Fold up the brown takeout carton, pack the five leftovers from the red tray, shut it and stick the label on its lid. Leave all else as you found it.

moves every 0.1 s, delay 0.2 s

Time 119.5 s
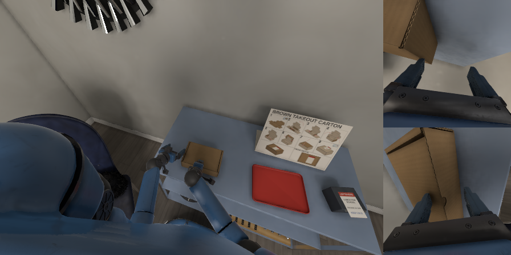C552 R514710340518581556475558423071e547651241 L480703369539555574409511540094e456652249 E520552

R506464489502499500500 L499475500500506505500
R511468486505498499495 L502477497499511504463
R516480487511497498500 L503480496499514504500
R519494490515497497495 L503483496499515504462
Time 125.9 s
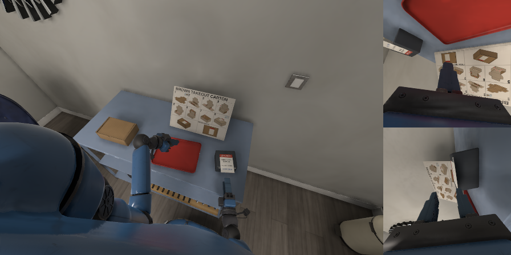C552 R548697317505503600499600497040e567648197 L482680365561567542444500583000e456653262 E520552

B500493500
hold
hold
R498501502
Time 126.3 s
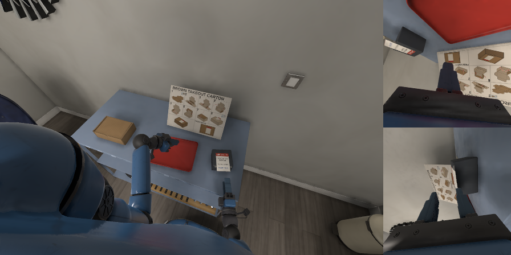C552 R548697317505503600499600497040e567648197 L482680364561567542444500583000e455653262 E520552

R498507512
R498514521
R498517525500499500500
R498515523
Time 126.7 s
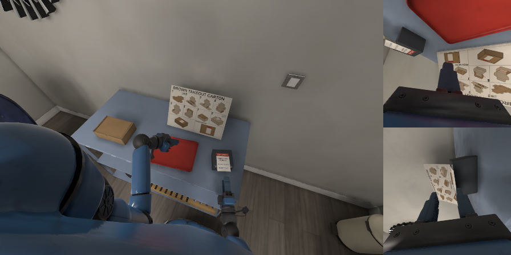C552 R547700322505503600499600497040e565650203 L482680364561567542444500583000e456653262 E520552

R499508513
R499502503
hold
hold
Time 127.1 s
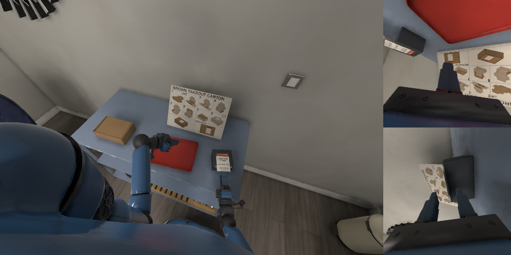C552 R547704328504503600499600497040e562652210 L482680364561567542444500583000e456653261 E520552

R500500500
hold
R500500505500500500488
R501500513
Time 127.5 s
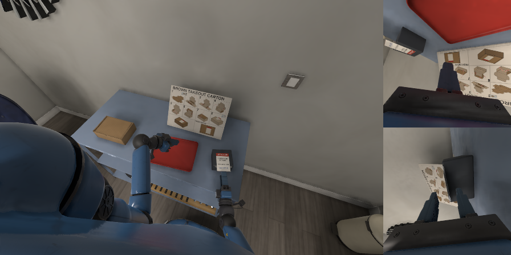C552 R546704328504503600499600497040e562652210 L482680364561567542444500583000e456653262 E520552

R501500518500500500476
R501500519
R501500515
hold
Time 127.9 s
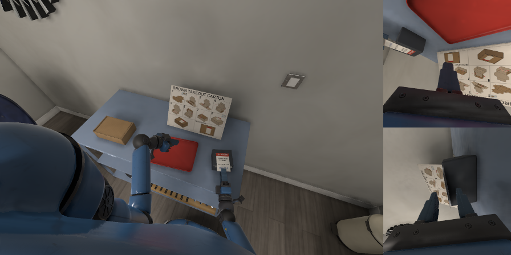C552 R547704335504503600499600497024e560652216 L482680364561567542444500583000e456653261 E520552

hold
R500499499500500500484
hold
hold
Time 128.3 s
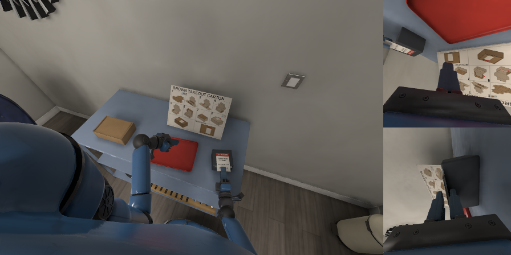C552 R547704336504503600499600497002e559652217 L482680364561567542444500583000e456653261 E520552

hold
hold
hold
R500493499
R500486498
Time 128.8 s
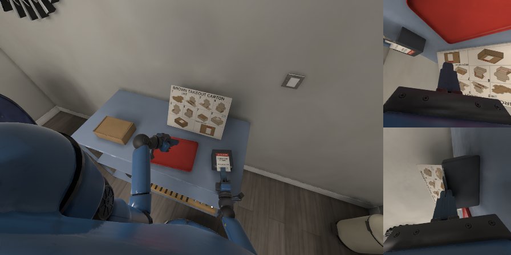C552 R547704336504503600500600497000e559652217 L482680364561567542444500583000e456653261 E520552

R500483497
R500480496
R500480493
R499481490
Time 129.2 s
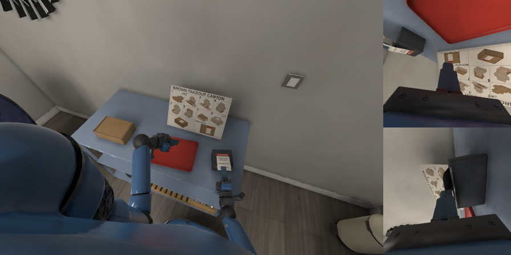C552 R547698336504503600499600497000e561652211 L482680364561567542444500583000e456653261 E520552

R499483486
R499487485
R500493490
hold
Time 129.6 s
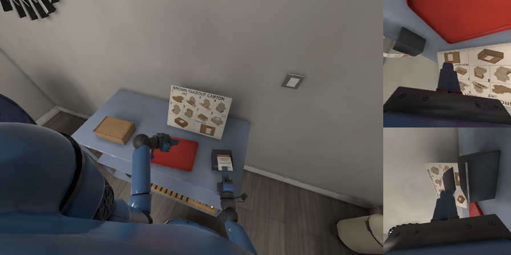C552 R547690331504503600499600497000e563650203 L482680364561567542444500583000e456653261 E520552

R500499500
hold
hold
B500502500
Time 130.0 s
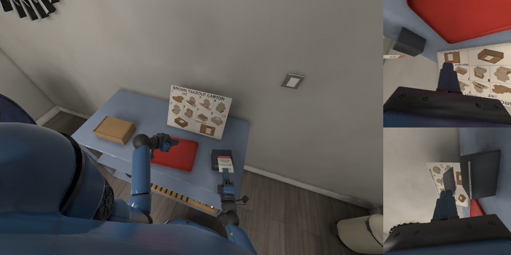C552 R547689329504503600499600497000e564650202 L482680364561567542444500583000e456653261 E520552

B499505500
B498510500
B497514500
B497518500
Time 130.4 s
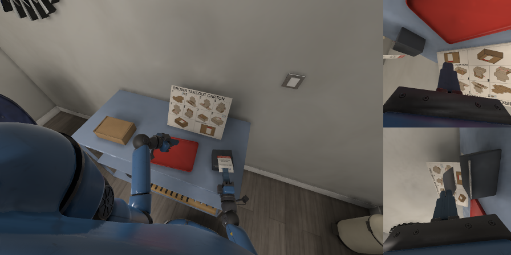C552 R546689329504503600499600497000e562650203 L482680364561567542444500583000e455653262 E520552

B496521500
B495525500
B495529500
B495532500
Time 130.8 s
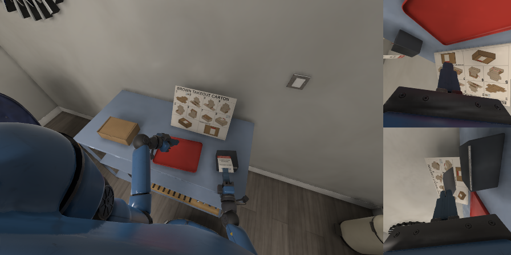C552 R547689329504503600499600497000e562650202 L482680364561567542444500583000e455653262 E520552

B494535500
B493539500
B492542500
B492543500
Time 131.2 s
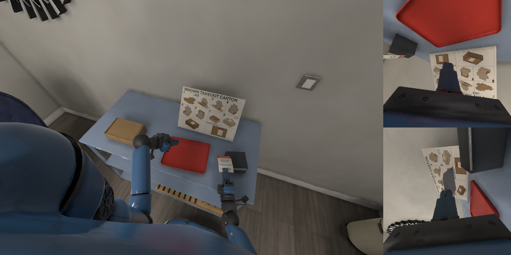C552 R546689329504503600499600497000e563650202 L482680364561567542444500583000e456653261 E520552

B491545500
B491548500
B491550500
B491551501
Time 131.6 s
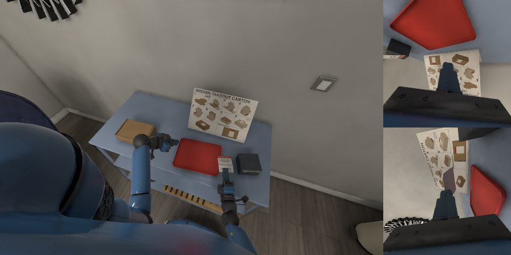C552 R547689329504503600499600497000e561650203 L482680364561567542444500583000e453653262 E520552

B491552501
B490553500
B490554500
B490555500
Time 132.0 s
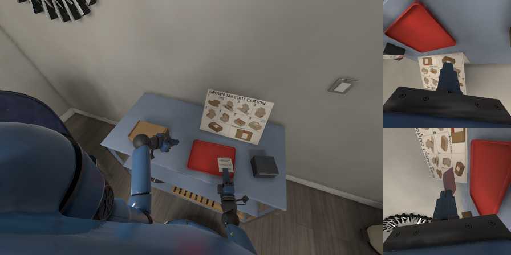C552 R547689329504503600499600497000e561650203 L482680364561567542444500583000e453653262 E520552

B491554500
B490554500
B490553500
B490553500
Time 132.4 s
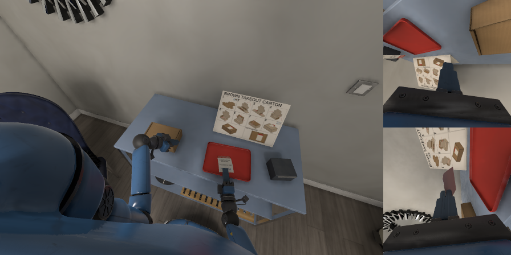C552 R547689329504503600499600497000e561650203 L482680364561567542444500583000e453653262 E520552

B491551500
B491550500
B491548500
B492546500
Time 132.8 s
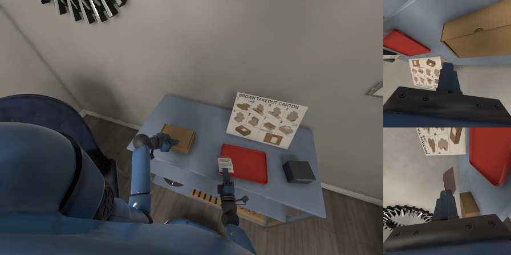C552 R547689329504503600499600497000e561650203 L482680364561567542444500583000e454653262 E520552

B493543500
B493541500
B493538500
B493535501
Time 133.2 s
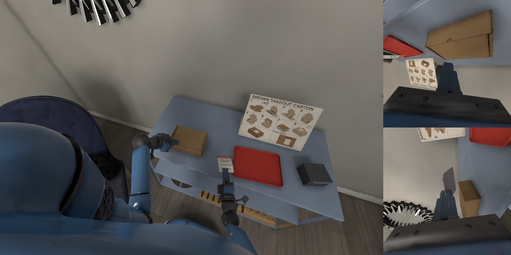C552 R547689329504503600499600497000e562650203 L482680364561567542444500583000e454653262 E520552

B494532501
B495529500
B495525500
B496521500
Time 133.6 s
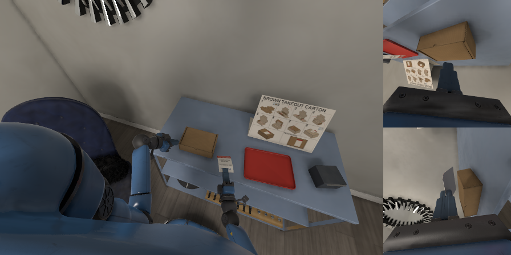C552 R547689329504503600499600497000e564650202 L482680364561567542444500583000e457653262 E520552

B497517500
B498514500
B498510500
B499506500
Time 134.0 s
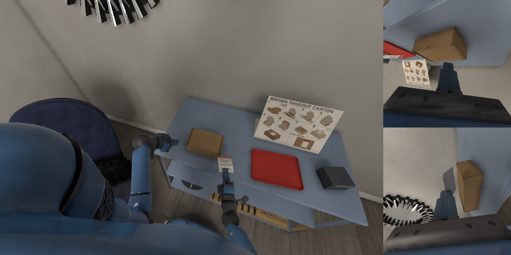C552 R547689329504503600499600497000e564650202 L482680364561567542444500583000e456653262 E520552

hold
hold
hold
hold
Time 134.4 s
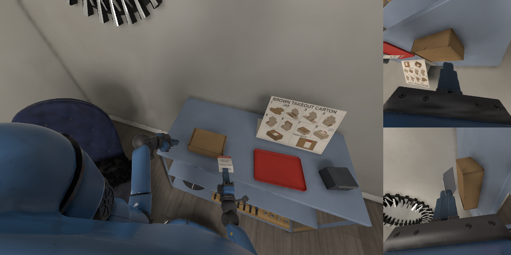C552 R547689329504503600499600497000e564650202 L482680364561567542444500583000e457653261 E520552

hold
hold
R497499507499501500500 L505500505
R494499516499503500500 L514501512
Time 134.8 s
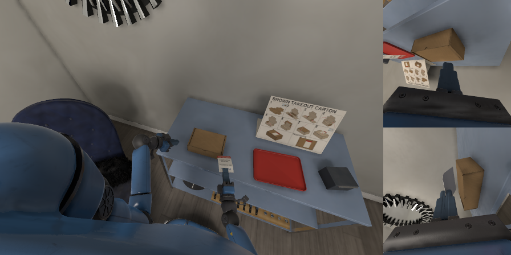C552 R547689329504503600499600497000e564650202 L482680364561567542444500583000e456653261 E520552

R490498529498505501500 L525502522
R485497540496506501500 L534502530
R483497546495507501500 L538502534
R482498547495508501500 L540503535
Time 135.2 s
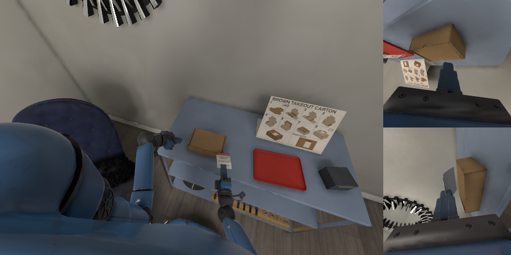C552 R542688341511506599498600494000e561652214 L492681374561567542444500583000e456652270 E520552

R481497547496508500500 L540502535
R482496546496508500500 L540501535500499500500
R483496543496507501500 L539501533
R485497538496506501500 L534502529
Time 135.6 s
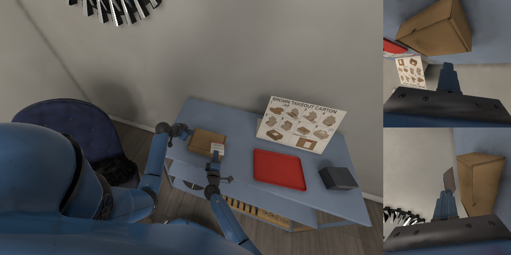C552 R535687359522511597497599489000e552652237 L508682387561567542444500583000e461649286 E520552

R489498527497505501500 L524501521
R494499516498503501500 L513500512
R497499506 L505499504
L501498500
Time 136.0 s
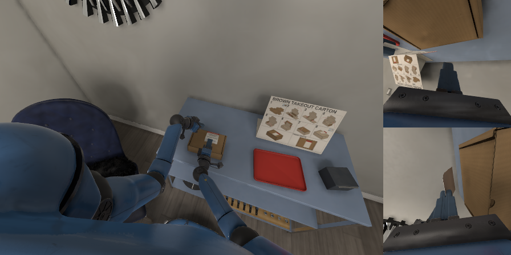C552 R529686374530516594494599485000e544647252 L521683398561567542443500582000e466645296 E520552

hold
hold
R503510498 L506505498
R505520497499500499500 L513509495
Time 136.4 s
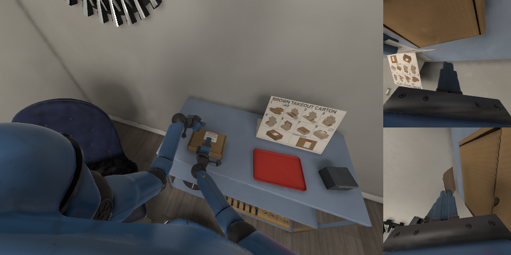C552 R529686375530517594494599484000e544647253 L522683399561567542443500582000e466645297 E520552

R504521496 L520514492
R502518495 L526517489
R500516494 L526522489501501500500
R499515496 L522524491
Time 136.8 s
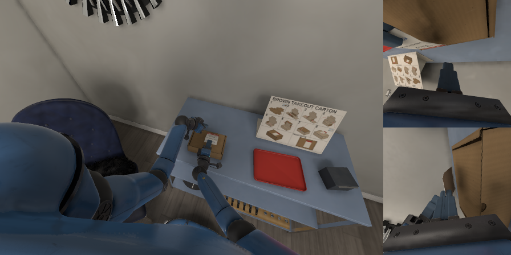C552 R530693373530517594495598483000e543646255 L529688396561567542443500582000e469645295 E520552

R499514498 L515521494
R499512499 L509516497
R499507499 L504509499
L501502499
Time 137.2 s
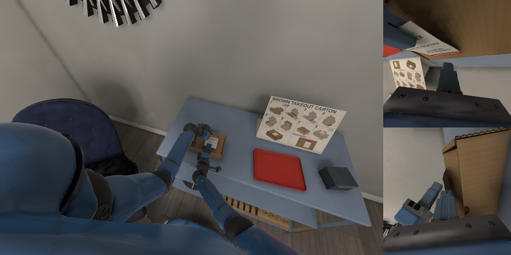C552 R530700372530517594495598484000e541644258 L537697393561567542444500583000e471644296 E520552

R500500499
hold
hold
hold
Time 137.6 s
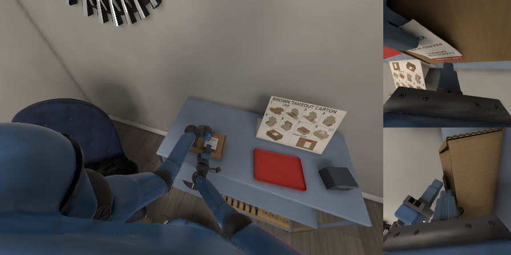C552 R530701372530517594495598483000e541644259 L538699393561567542444500583000e471644296 E520552

L500505500
L500510500
L500512500
R500499500500500500513 L500510500
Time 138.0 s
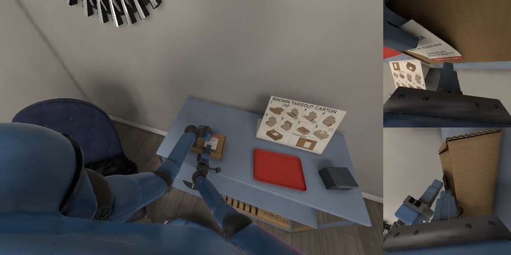C552 R530701372530518594495598483000e541644258 L538701393561567542444500583000e472644296 E520552

R500498500 L499510498
R500497499500500500515
R497497492
R496496485
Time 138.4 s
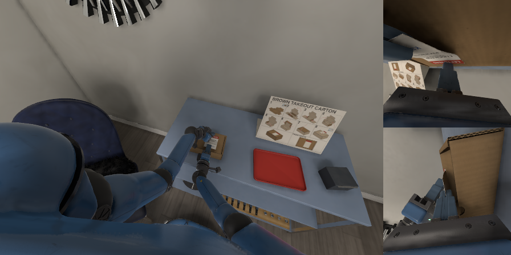C552 R530701372530517594495598483011e541645259 L539702394562566543444499583000e472644298 E520552

R503496483
R514494485
R531493488
R544493493
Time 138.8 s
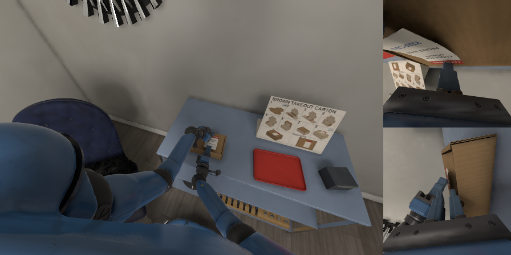C552 R532698365530518594495598483015e546649248 L539702394562565543444499583000e472644298 E520552

R544499505
R535506516
R520513514
R506517507 L498510498498500501500
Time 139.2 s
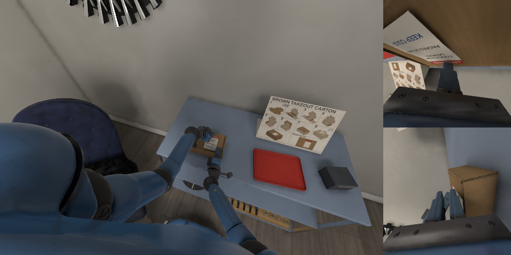C552 R548697365530517594495598484015e552651244 L538702394562566543444499583000e472644298 E520552

R500512502 L497510492
R500508501 L496511486
L495511484
L494511482
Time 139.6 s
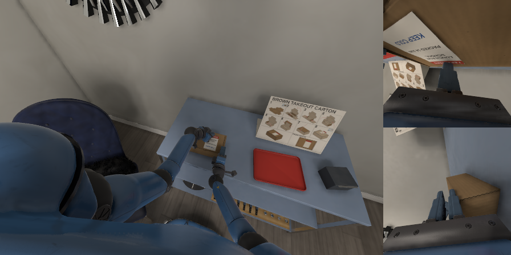C552 R551700368530516594495599485013e552650248 L538702393562565543444499583000e471645296 E520552

L494511480
L493511477
L492512475
L492512475
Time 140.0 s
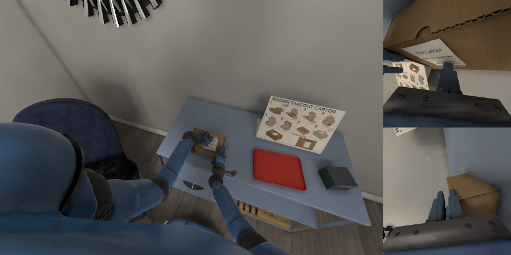C552 R551700368531516594495599485012e552650247 L535702385562565543443499582000e467649286 E520552

L493511478
L494511483498500502520
L498510494
L502510506498500501528
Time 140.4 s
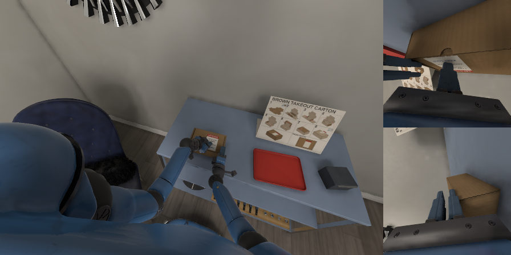C552 R551700368531516594495599485013e552650248 L532702374562565544443499582000e463651277 E520552

L504510514
L504510517
L505510518
L506510521
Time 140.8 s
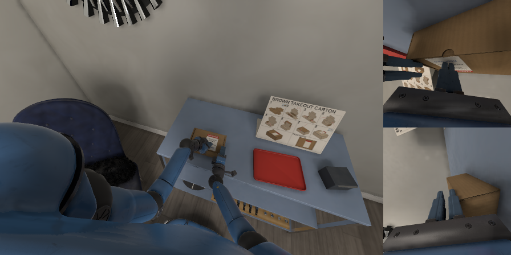C552 R551700368531516594495599485013e552650248 L533702379562565544443499582023e465650282 E520552

R500507501 L507509522
L507509522
L507509522
L506509521
